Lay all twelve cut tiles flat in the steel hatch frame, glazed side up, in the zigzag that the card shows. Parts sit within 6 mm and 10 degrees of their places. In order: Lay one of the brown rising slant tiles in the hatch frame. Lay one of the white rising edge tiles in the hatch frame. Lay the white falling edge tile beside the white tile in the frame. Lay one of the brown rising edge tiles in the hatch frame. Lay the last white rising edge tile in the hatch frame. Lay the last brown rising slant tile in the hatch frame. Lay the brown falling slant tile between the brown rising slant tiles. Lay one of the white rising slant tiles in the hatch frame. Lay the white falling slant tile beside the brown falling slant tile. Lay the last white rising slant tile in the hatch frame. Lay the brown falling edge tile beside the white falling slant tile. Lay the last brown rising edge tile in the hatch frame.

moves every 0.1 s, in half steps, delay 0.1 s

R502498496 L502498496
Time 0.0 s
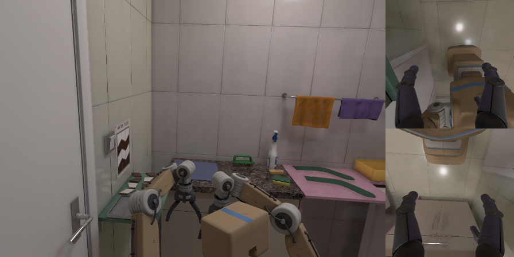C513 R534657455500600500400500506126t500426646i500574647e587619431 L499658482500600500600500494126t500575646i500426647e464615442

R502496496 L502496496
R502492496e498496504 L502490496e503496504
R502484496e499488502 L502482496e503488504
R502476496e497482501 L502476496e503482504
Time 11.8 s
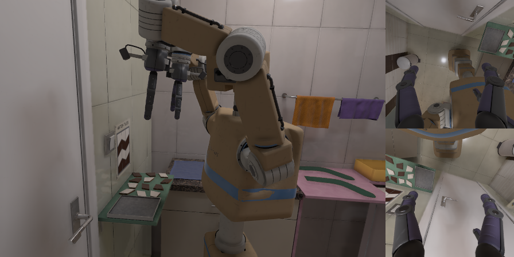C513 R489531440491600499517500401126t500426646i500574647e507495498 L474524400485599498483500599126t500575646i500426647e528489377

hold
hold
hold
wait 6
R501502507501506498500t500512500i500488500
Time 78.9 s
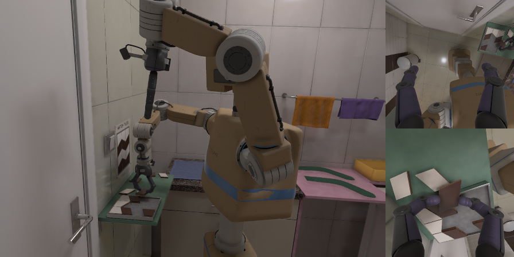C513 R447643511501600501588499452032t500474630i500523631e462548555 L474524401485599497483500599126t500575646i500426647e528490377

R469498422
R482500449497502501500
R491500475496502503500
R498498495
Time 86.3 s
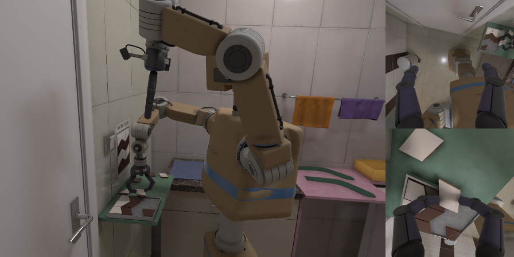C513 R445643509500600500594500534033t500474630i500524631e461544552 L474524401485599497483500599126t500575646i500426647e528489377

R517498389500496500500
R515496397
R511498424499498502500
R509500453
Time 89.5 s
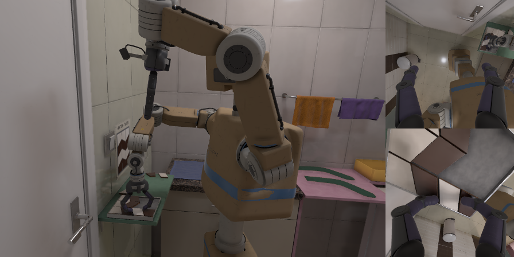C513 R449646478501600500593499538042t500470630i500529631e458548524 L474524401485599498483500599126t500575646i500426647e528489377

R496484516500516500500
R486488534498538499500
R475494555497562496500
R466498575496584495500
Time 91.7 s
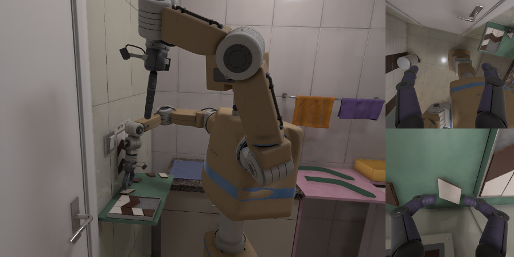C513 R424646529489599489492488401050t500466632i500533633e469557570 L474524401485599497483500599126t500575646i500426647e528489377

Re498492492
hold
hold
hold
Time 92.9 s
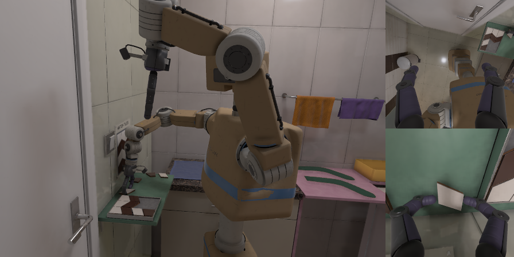C513 R424651529489599491491490401050t500467632i500533633e468559570 L474524401485599497483500599126t500575646i500426647e528489377

R502494501519500499500
hold
hold
Rt500505498i500495498
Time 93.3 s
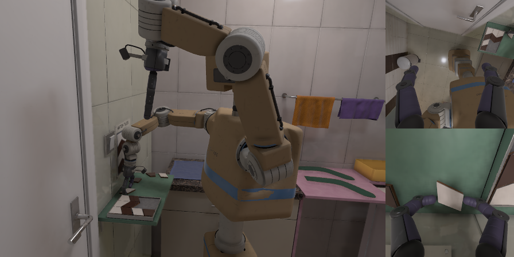C513 R424651530490599501491500400050t500466632i500533633e465558564 L474524401485599497483500599126t500575646i500426647e528489377

Ri500490498
Ri500496498
Rt500497501
Rt500499500i500497498
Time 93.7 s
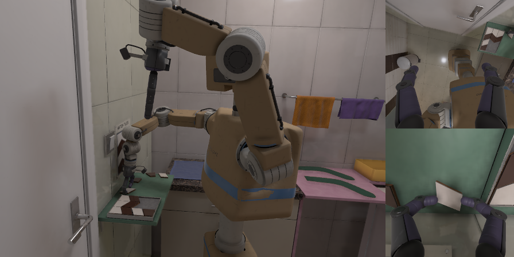C513 R424651530490599501491500400042t500470631i500528631e465558564 L474524401485599497483500599126t500575646i500426647e528489377

Rt500504498i500491497
Rt500506498i500491498
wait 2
R504490500i500491497
R504480500
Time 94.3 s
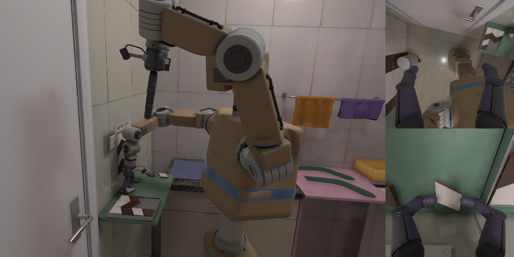C513 R424651530490599501491500400042t500469631i500527631e465557564 L474524401485599497483500599126t500575646i500426647e528489377

R503470499
R506464494
R514466483
R525474466
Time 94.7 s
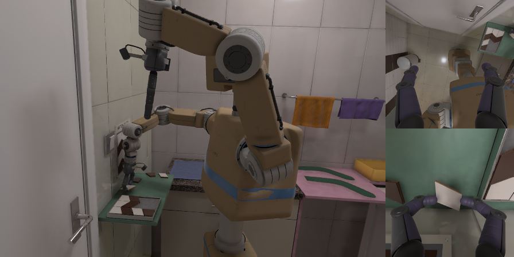C513 R425646530490599501491500400041t500469631i500527631e466555565 L474524401485599497483500599126t500575646i500426647e528489377

R540484438
R556492417e481484456
R568496403500498500500e477482438
R570496399e476480426
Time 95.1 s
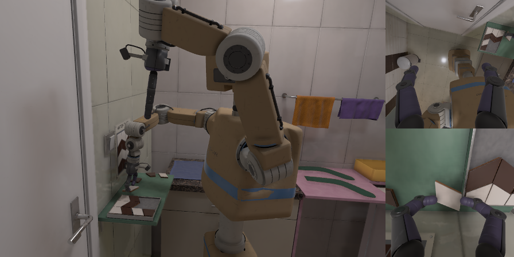C513 R434642516489599501491500400041t500469631i500527631e462551557 L474524401485599497483500599126t500575646i500426647e528489377

R569498401e478488413
R562498411e484494416
R549498431500500500500e490492431
R534500454e494490452
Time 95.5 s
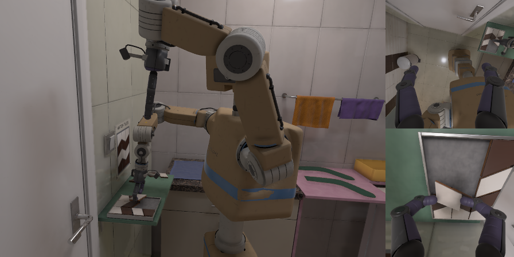C513 R446643498489599501492500400041t500469631i500527631e459550544 L474524401485599497483500599126t500575646i500426647e528490377

R518500480e498494474
Re499500493
R502498501
hold
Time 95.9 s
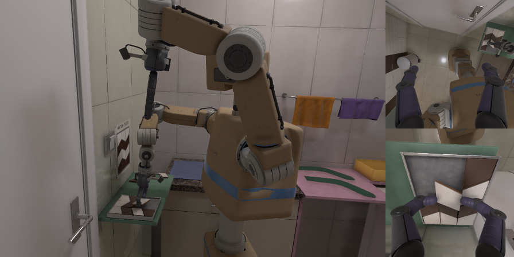C513 R450643491489599501492500400041t500469631i500527631e458548537 L474524401485599498483500599126t500575646i500426647e528489377

hold
hold
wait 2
R503498504
hold
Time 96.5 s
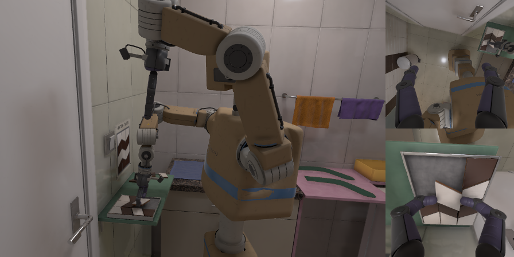C513 R450643491489599501492500400041t500469631i500527631e458548537 L474524401485599498483500599126t500575646i500426647e528489377

hold
hold
R503502499
R503506499500498500500
R501508498
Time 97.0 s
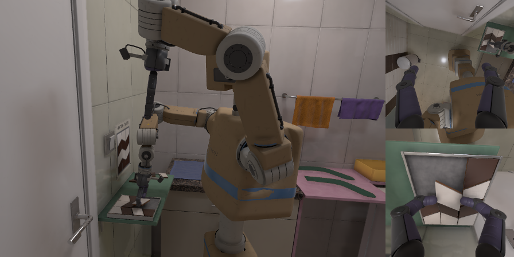C513 R450643492489599501492500400041t500469631i500527631e458549537 L474524401485599498483500599126t500575646i500426647e528489377

R501508498
R501506498
R498504499500500500500t500504499i500493497
R498502499t500501499i500497499
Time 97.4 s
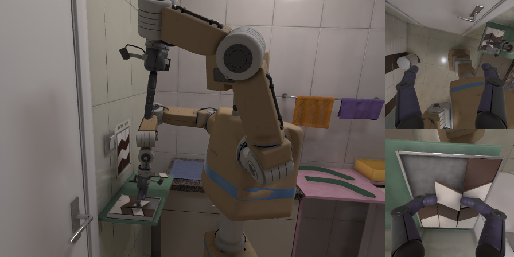C513 R449646491489599501493500400041t500469631i500527631e458550536 L474524401485599498483500599126t500575646i500426647e528489377

Rt500499501i500501500
Ri500502500
hold
Rt500500499i500505500
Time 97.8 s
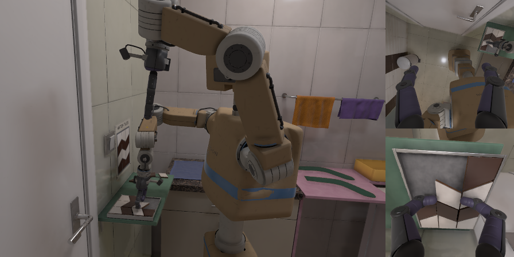C513 R449646491490599501493500400043t500468631i500527631e458551536 L474524401485599498483500599126t500575646i500426647e528489377

Ri500504500
hold
R502494501i500501500
R504490502
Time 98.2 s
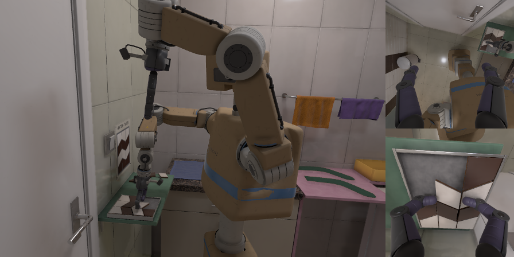C513 R449646491489599501493500400047t500468630i500532631e458550536 L474524401485599498483500599126t500575646i500426647e528489377

R505486507500496500500
R507486517500490500500t500503500i500497500
R509490543499474497500t500501500i500497499
R512496570499454497500t500502500i500497500
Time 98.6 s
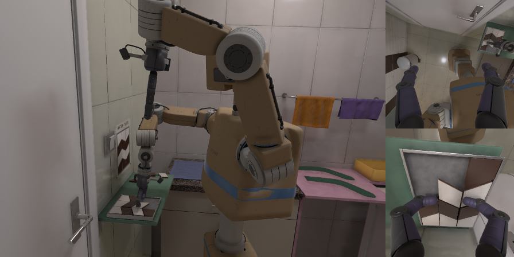C513 R449644492489599500496500400046t500469630i500531631e458549538 L474524401485599498483500599126t500575646i500426647e528489377

R515498599500438496500e524486599
R518498614502428496500
R521498621502424496500
R523498621504422497500
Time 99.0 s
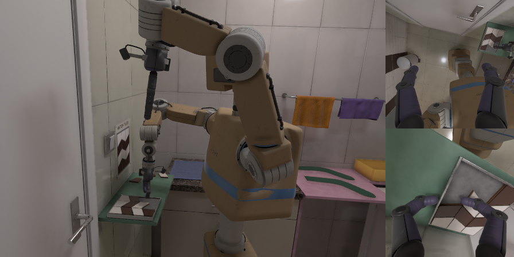C513 R453644514493600496544500410041t500470630i500529631e466547566 L474524401485599498483500599126t500575646i500426647e528489377

R521498621504420497500
R521498618504422497500e576518595
R519496617505422498500e578518583
R520496620505422498500e578512567
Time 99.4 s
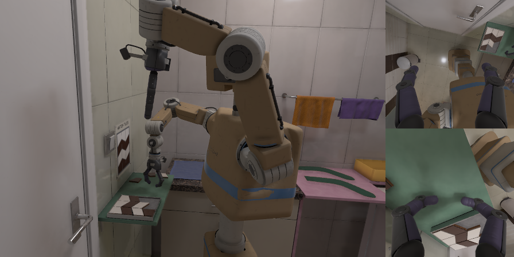C513 R457644541497600495586500449041t500471630i500528631e484549587 L474524401485599498483500599126t500575646i500426647e528489377

R520496620507422499500e576510557
R522498619507420499500e573514546
R521500613506424501500e570518535
R519500601506432501500e559522529
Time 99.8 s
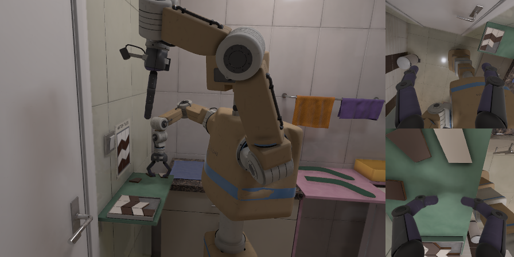C513 R461644563500600497600500497041t500471630i500528631e497551597 L474524401485599497483500599126t500575646i500426647e528489377

R515502578504446500500e541518520
R508504548504466500500e521510507
R505504525504480502500
R502502508
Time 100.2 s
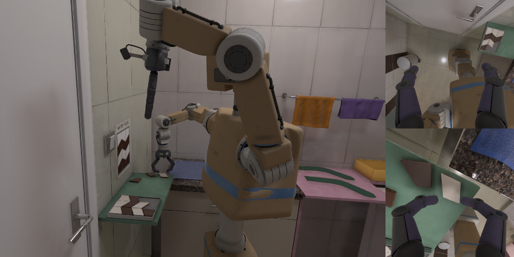C513 R464645581501600499594500535041t500471630i500528631e507555601 L474524401485599497483500599126t500575646i500426647e528490377

hold
hold
hold
hold
hold
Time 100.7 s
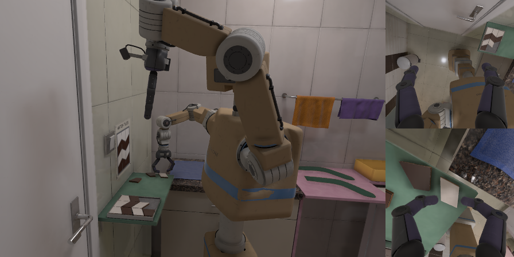C513 R464646582500600500592500538041t500471630i500528631e508556602 L474524401485599497483500599126t500575646i500426647e528490377

R502496496
hold
hold
R504496497
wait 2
R503506499
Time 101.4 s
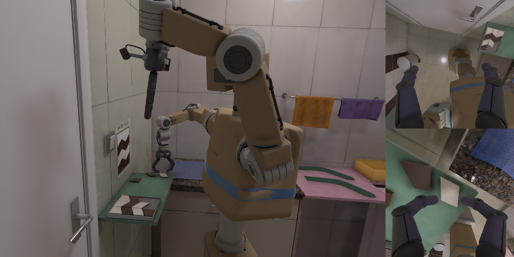C513 R464646582500600500592500538041t500471630i500528631e508556602 L474524401485599497483500599126t500575646i500426647e528490377

R503514499
R503516499
R504514497t500506500i500495500
R504510497
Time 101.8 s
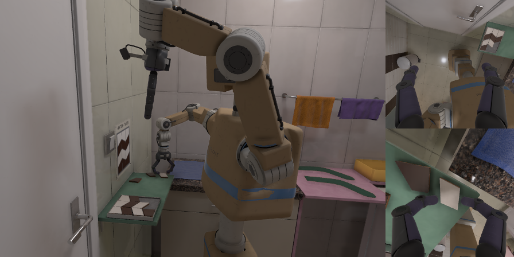C513 R464649582500600500592500538041t500471630i500528631e507556601 L474524401485599497483500599126t500575646i500426647e528490377

R501504498i500495500
R501500498t500502500i500495500
Ri500500499
Rt500502500
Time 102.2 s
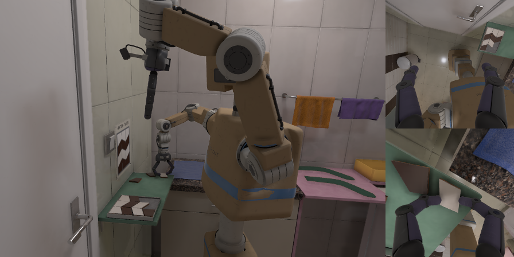C513 R464651581500600500592500538030t500477630i500524631e507556601 L474524401485599497483500599126t500575646i500426647e528490377

Rt500503500
hold
R504490497t500499500i500497499
R504480497t500500499i500493498
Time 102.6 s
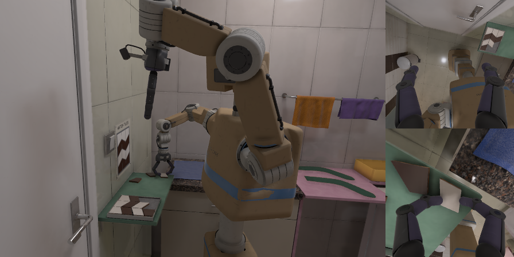C513 R464651582500600500592500538029t500479629i500526630e507556601 L474524401485599497483500599126t500575646i500426647e528490377

R504470497t500501499i500493498
R503464495t500502499i500494499
R499468477t500499501i500501501
R495476454t500501501i500499501
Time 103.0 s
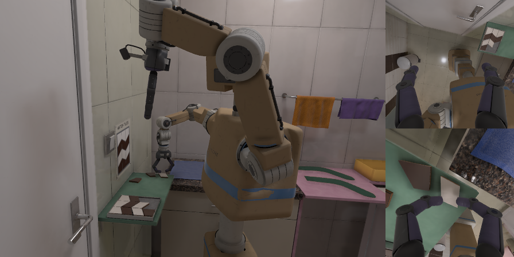C513 R464645581500600500593500538021t500480628i500518628e508555601 L474524401485599497483500599126t500575646i500426647e528490377

R490484422t500499501i500500501
R487492393t500502499i500496499
R483496375t500501500i500500501
R483496371t500501501
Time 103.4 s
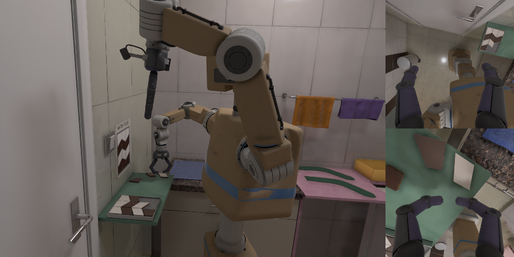C513 R461643566500600501592500538021t500480629i500518629e498552597 L474524401485599497483500599126t500575646i500426647e528490377

R484498364
R483498366498502499500
R482496365e410488393
R482496365e421486380
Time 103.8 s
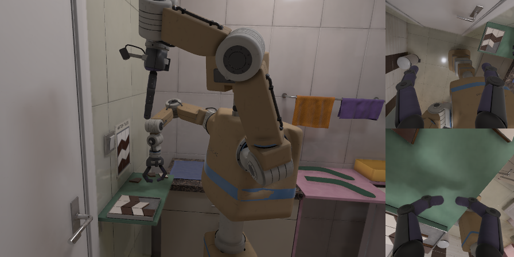C513 R457643539500600501593499538020t500481630i500518630e476549580 L474524401485599497483500599126t500575646i500426647e528490377

R482496372
R486498383
R490498413
R496498444
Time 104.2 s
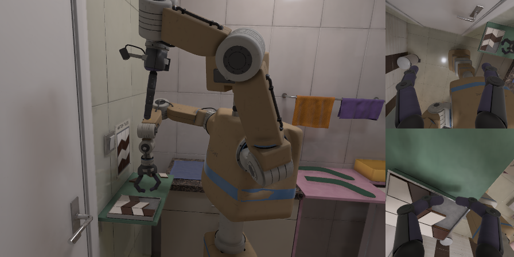C513 R452643511501600501593499537021t500481630i500518630e462547556 L474524401485599497483500599126t500575646i500426647e528490377

R498498474
R499500493
hold
hold
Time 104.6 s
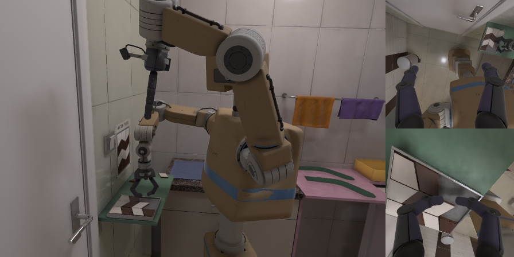C513 R451643504500600501593499537021t500481630i500518630e460548549 L474524401485599497483500599126t500575646i500426647e528490377

hold
hold
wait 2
R504498502
hold
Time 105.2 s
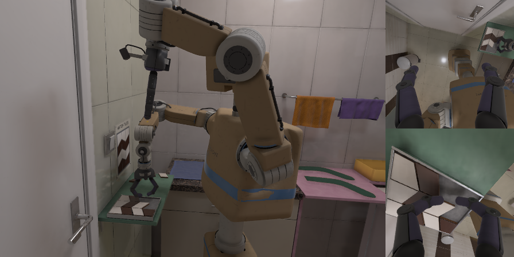C513 R451643504500600500593500537021t500481630i500518630e460548549 L474524401485599498483500599126t500575646i500426647e528490377

R504498502
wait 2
R503498506t500494500i500506500
R505500516t500490501i500511500
R509500543t500491501
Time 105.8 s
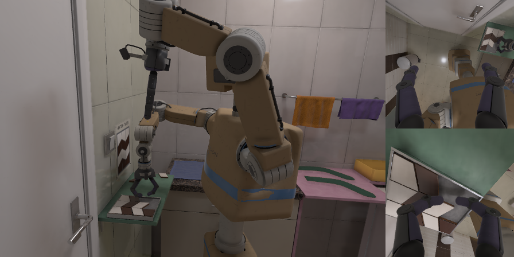C513 R451643504500600500593500537023t500479630i500519630e460548550 L474524401485599498483500599126t500575646i500426647e528490377

R514500571t500495500 L504498502
R519500596i500502500
R521498613t500500499
R521496621e561498601
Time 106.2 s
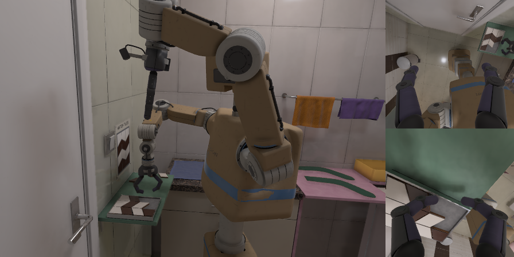C513 R454644521500600500593500537041t500470631i500529630e468548569 L474524401485599498483500599126t500575646i500426647e528490377

R521498621e570498594
R521498621
R521496618
R520496620
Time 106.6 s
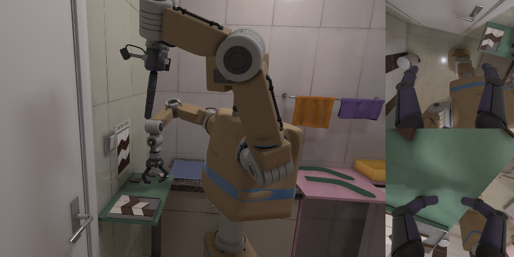C513 R458644544500600500593500537041t500471630i500529630e481549585 L474524402485599497483500599126t500575646i500426647e528490377

R521498621502498501500
R523500614
R521500604
R515502578
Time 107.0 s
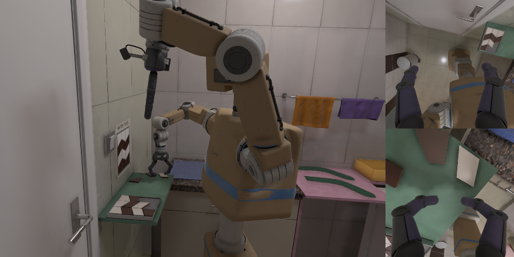C513 R463644572500600499592500538041t500471630i500529630e505555600 L474524402485599497483500599126t500575646i500426647e528490377

R509506550
R506506523
R503502506
hold
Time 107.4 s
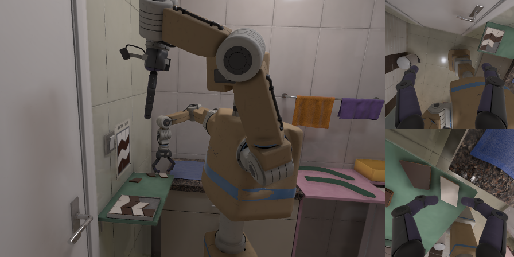C513 R464646582500600500592500538041t500471630i500529630e509557602 L474524401485599497483500599126t500575646i500426647e528490377

hold
hold
hold
hold
R500496496
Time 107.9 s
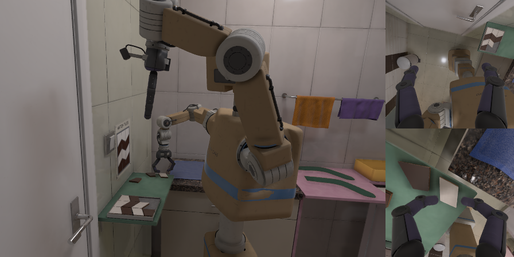C513 R464646582500600500592500538041t500471630i500529630e509557602 L474524401485599497483500599126t500575646i500426647e528490377

hold
hold
hold
R504506497500502500500
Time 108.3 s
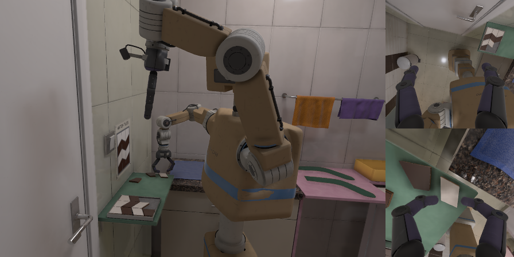C513 R464646582500600500592500538041t500471630i500529630e509556602 L474524401485599497483500599126t500575646i500426647e528490377

R505516498
R504518500
R503516499t500506500i500494500
R501510498i500490500
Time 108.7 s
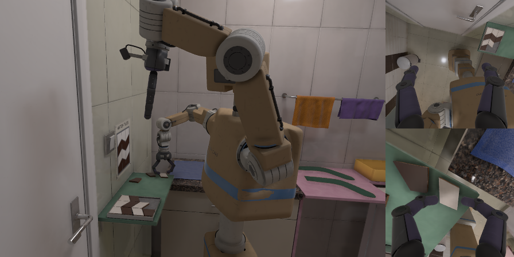C513 R464650582500600500593500537040t500471630i500528630e508557601 L474524401485599497483500599126t500575646i500426647e528490377

R502504496i500495500
Rt500498500i500499500
Rt500501499i500497499
Rt500502498i500495498
